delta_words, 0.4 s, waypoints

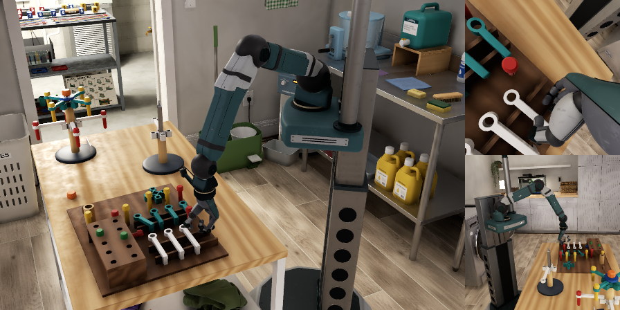R -118 922 1266, -53 80 -28, 70 60 38, 14, tips 17 26 106, 17 67 108, 6 43 74. Base. Camera 978, 0 46 89, 100 0 0

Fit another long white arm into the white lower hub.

R left 15 down 20 near 6 tipaway 0 close 1t500500500i500500500m500500500 B500500500
